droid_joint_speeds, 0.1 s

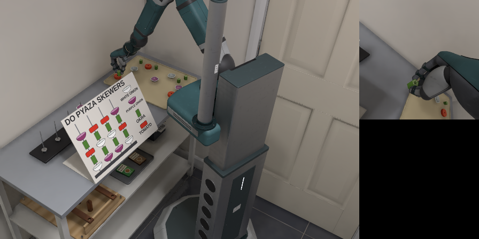R joints -15 32 122 -11 0, 555 147 207, 0 0 -100, 97 26 0, 10, tips 15 30 124, 21 58 126, 4 52 124. Torso joints 767. Base. Camera -851 987 1345, 56 -50 -66, -63 -78 5

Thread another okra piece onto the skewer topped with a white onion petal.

[-0.46, 0.12, -0.22, 0.11, 0.00, 1.00, 0.000, 0.000, 0.000, 0.000, 0.000, 0.000, 0.000, 0.000, 0.000, 0.000, 0.000, 0.000, 0.00]
